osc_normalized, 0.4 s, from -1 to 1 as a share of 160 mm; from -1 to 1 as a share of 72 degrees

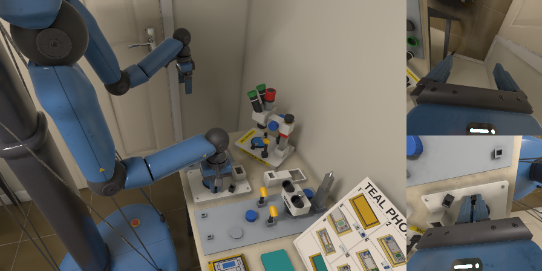R 401 -174 45, 0 1 -100, -99 12 0, 12. L 457 335 162, 0 0 -100, 0 100 0, 94. Base. Camera 160 -731 801, 26 72 -65, 94 -35 -1

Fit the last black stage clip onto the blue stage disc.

[0.004, 0.004, -0.004, 0.001, -0.002, 0.000, 0.41, 0.000, 0.000, 0.000, 0.000, 0.000, 0.000, -1.00, 0.000, 0.000, 0.000]
